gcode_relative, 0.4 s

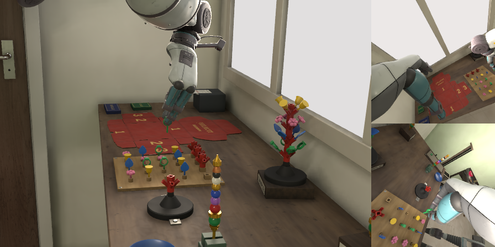R 702 -121 175, -33 19 -93, -14 -98 -15, 0, tips 21 43 153, 25 68 155, 9 55 79. L 610 252 537, 0 0 -100, -100 0 0, 119, tips 22 14 152, 30 -130 154, 6 -130 154. Camera 481 -1182 463, 23 93 -27, 97 -24 2

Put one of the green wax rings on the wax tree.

T1 G91 G1 X-9.4 Y-83.7 Z-11.4 A11.9 B-0.7 C-0.2 S0.0
